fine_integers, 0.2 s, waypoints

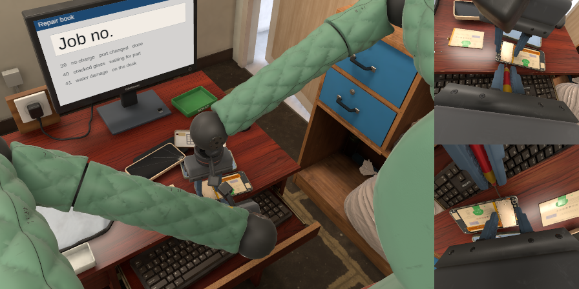R 626 -129 20, 0 0 -100, 18 98 0, 38. L 552 -118 43, 80 -15 -58, -18 -98 0, 13. Base. Camera 95 211 824, 58 -40 -71, -53 -85 4
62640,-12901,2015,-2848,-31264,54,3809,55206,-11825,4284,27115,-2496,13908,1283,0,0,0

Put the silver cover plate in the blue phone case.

62605,-12911,1674,-2851,-31265,53,3809,55353,-11822,4155,27109,-2498,13908,0,1,1,2
